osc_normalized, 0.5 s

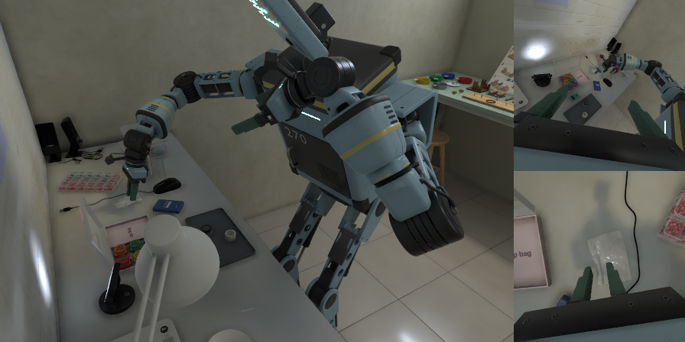R 543 -433 38, 26 -2 -96, -4 -100 1, 26. L 400 93 480, 26 -81 -52, -86 -44 25, 110. Base. Camera 845 686 763, -53 -68 -50, -79 61 1

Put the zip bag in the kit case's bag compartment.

[-0.009, 0.007, -0.027, -0.011, 0.007, 0.000, 0.61, 0.000, 0.000, 0.000, 0.000, 0.000, 0.000, -1.00, 0.000, 0.000, 0.000]
